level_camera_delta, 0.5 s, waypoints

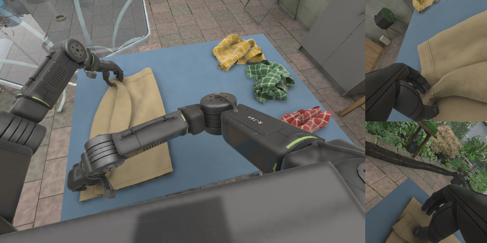R -271 508 72, -7 100 -2, -96 -7 -25, 31, tips 13 18 105, 17 61 106, 4 61 105, -10 61 102, -23 63 92. L -284 508 485, -5 100 -6, -68 -8 -73, 30, tips 12 -18 105, 17 -61 105, 3 -61 106, -10 -61 102, -23 -63 92. Base. Head -12 60. Camera 1330, 0 87 50, 100 0 0

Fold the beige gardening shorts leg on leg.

R447502485499500504501i500500500m500500500r500500500l500500500 L434503504499511502501t500500501i500500500m500500500r500500500l500501500 E499499
